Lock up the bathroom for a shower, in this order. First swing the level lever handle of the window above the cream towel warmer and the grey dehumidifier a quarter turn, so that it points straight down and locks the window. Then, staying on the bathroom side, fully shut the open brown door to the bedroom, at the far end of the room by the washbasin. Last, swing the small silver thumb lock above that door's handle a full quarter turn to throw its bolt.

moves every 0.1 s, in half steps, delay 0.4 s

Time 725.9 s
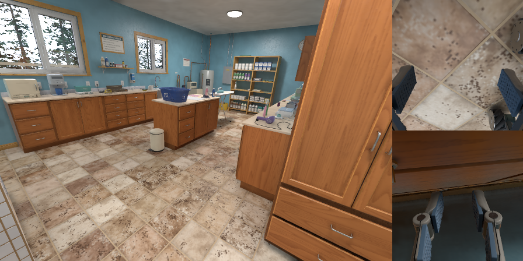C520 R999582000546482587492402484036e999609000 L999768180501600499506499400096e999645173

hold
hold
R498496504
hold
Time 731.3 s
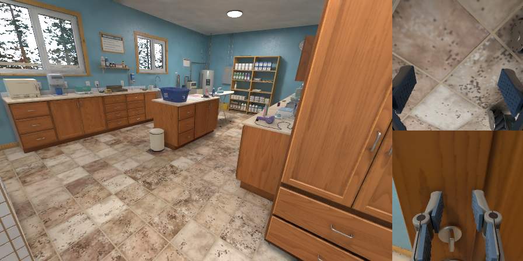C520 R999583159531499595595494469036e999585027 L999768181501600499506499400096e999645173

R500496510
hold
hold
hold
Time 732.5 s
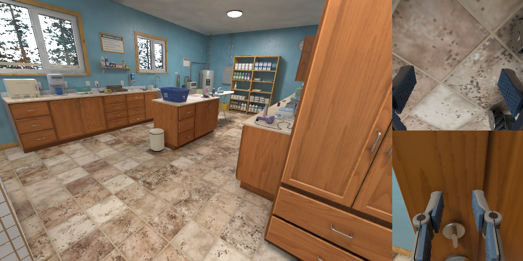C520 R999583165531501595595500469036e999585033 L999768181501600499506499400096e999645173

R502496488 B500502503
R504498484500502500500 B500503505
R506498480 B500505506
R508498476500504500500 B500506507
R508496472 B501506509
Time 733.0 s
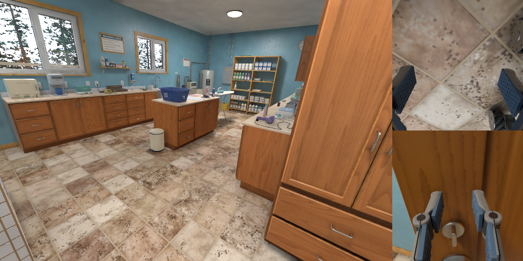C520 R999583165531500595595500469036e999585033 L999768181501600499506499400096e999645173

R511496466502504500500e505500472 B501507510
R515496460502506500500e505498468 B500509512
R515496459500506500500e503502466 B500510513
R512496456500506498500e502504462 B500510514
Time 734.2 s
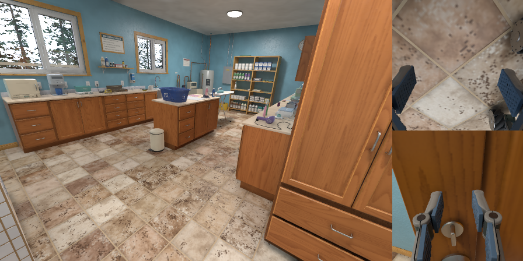C520 R999583164531500595595500469036e999586033 L999768198501600499517499401096e999645185

R526496429502508500500e494500438 B501516522
R528498428500510500500e491502437 B500517523
R527496428500510500500e489502434 B500517523
R524494428500510498500e488500434 B501517523
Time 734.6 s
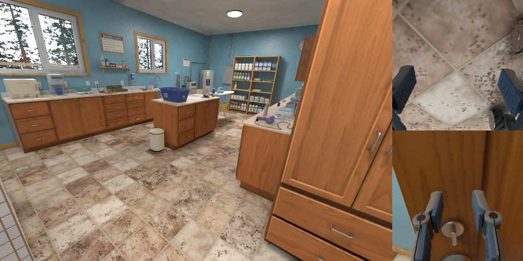C520 R999583164531500595595500469036e999586033 L999768207501600499523499403096e999645192

R526498426500510500500 B501517523
R527498426500508500500 B500517523
R527496426500508500500 B500517524
R526496426500510500500 B500517524
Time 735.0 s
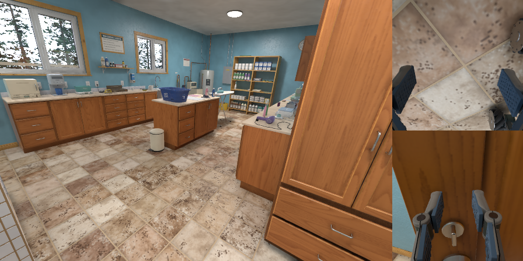C520 R999583164531500595595500469036e999586033 L999768216501600499530499405096e999645198

R527496429500510500500e479496435 B500517523
R527496431502508501500e477494435 B501516522
R525496430503508499500e476494436 B501516522
R525498433500508500500e475496437 B500516522
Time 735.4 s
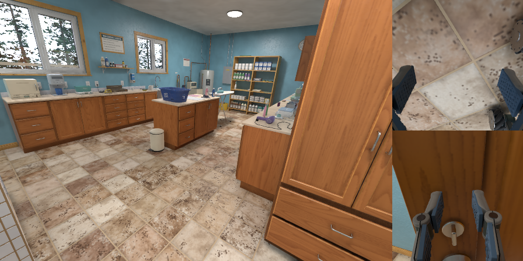C520 R999583164531501595595500469036e999586033 L999768226501600500537499407096e993645205

R524498434500508500500e473496442 B500515521
R520496437500508500500 B501514520
R523498438500508500500 B501514519
R524498443500508500500 B500514519
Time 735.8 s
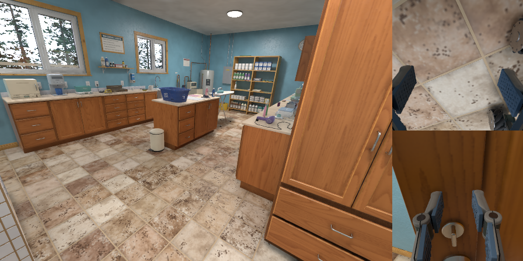C520 R999583164531500595595500469036e999584033 L999768234501600500543499410096e984645211

R521496446500508500500 B500513518
R516494448501506498500 B500512516
R517498453501506498500 B500511515
R517498455500506500500 B500510515
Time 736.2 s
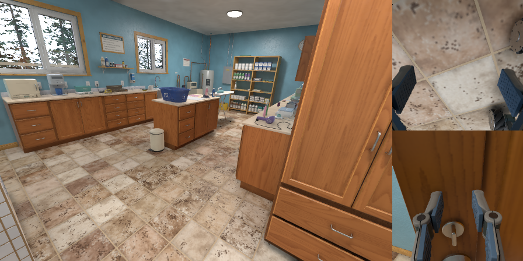C520 R999583164531500595595500469036e999583032 L999768239501600500548499412096e976645215

R515498458502506501500 B501509513
R513496464502504501500 B501509511
R513498468500504500500 B500508510
R509498473 B500507509
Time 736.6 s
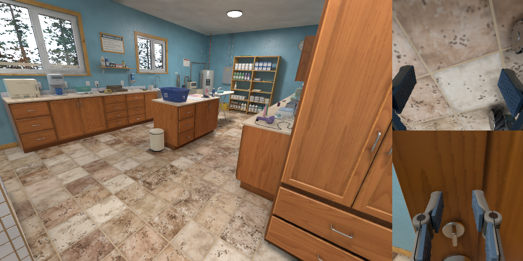C520 R999583164531500595595500469036e999582032 L999768245501600500553499415096e968645218

R505496475500502500500 B500505508
R507496481500504500500 B500504506
R506498485 B500503505
R504498489
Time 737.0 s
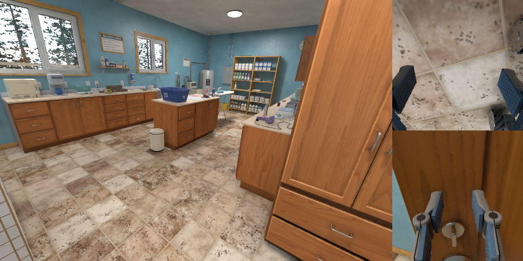C520 R999583165531500595595500469036e999580033 L995768248501600500556499417096e963645220

B500501501
hold
hold
hold
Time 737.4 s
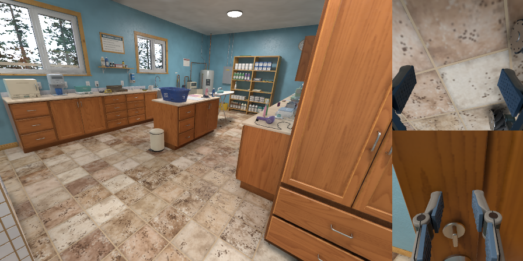C520 R999583165531500595595500469036e999579033 L992768249501600500557499418096e960645221

R502496508
R506496518500502500500
R507498523
R504498524501502498500
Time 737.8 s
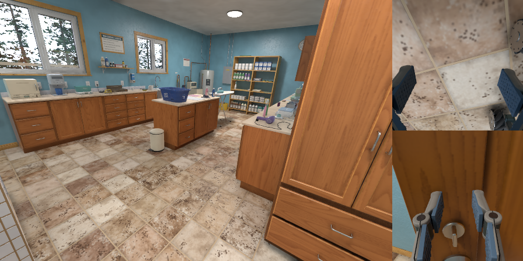C520 R999583165531500595595500469036e999579033 L992768250501600500557499418096e960645222

R503496523
R505496522500504500500
R506496525
R505496526500502500500
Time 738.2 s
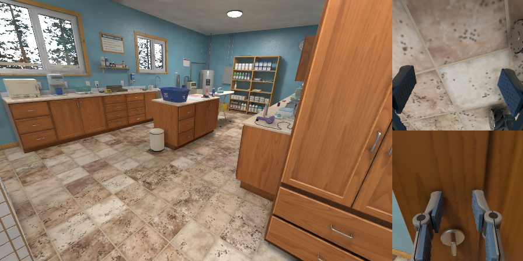C520 R999583169532500595595500468036e999580036 L992768250501600500557499418096e960645222

R506496529501502498500
R506496532501504498500
R509498536500504500500
R509498538502504501500
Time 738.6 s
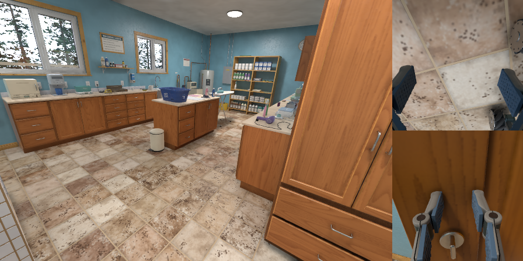C520 R999583174534500594594500466036e999582042 L992768250501600500557499418096e960645222

R509496543502504501500
R511496547501506498500
R514496551501506498500e519506556
R517496553
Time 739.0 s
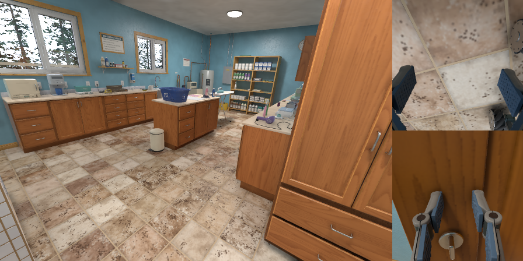C520 R999583182536499593593500464036e999584050 L992768250501600500557499418096e960645222

R518496555500506500500
R520498559500508500500
R522496563501506498500
R526496565503506499500
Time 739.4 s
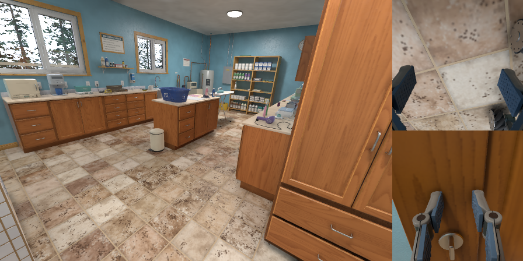C520 R999582192539498592592500461036e999587061 L992768250501600500557499418096e960645222

R526496565503508499500e505506576
R528496566501508498500
R529494564501506498500
R530496563502506501500
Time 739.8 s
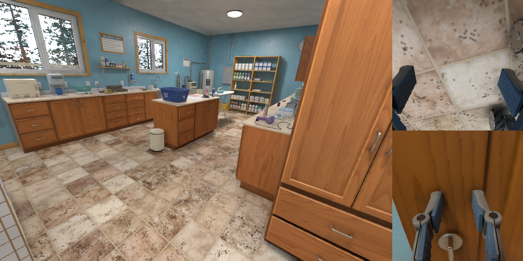C520 R999583206543497590590499457036e999589075 L992768250501600500557499418096e960645221

R531498561502508501500
R531496557501508498500
R530496554501506498500e488494565
R529496548502506501500
